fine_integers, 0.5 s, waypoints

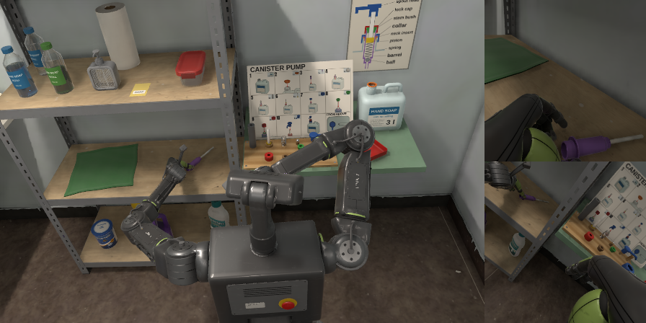R 280 3 808, 0 0 -100, 100 0 0, 96, tips 15 -12 123, 21 106 124, 4 106 125, -13 107 122, -28 104 102. L 735 320 612, 63 -42 -65, -56 -83 0, 30, tips 15 -16 124, 15 -78 125, 6 -44 74, -10 -40 66, -21 -39 60. Base. Camera -606 -2 1742, 76 4 -65, -2 -100 -9
28040,291,80840,-22179,-22191,-17,9600,1498,-1204,12307,2111,10565,12424,396,10633,12532,-1254,10669,12162,-2815,10437,10222,73454,32022,61165,25368,-7769,11624,2998,1489,-1559,12448,1511,-7756,12540,627,-4358,7425,-999,-4030,6587,-2142,-3902,5985,0,0,0

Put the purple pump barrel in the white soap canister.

28030,288,80846,-22183,-22194,-26,9600,1492,-1200,12307,2112,10562,12425,393,10631,12533,-1256,10666,12164,-2815,10434,10224,73687,31758,58999,25366,-7848,11620,2994,1487,-1596,12445,1513,-7794,12541,597,-4344,7464,-1008,-4022,6557,-2084,-3896,5933,-9,7,0
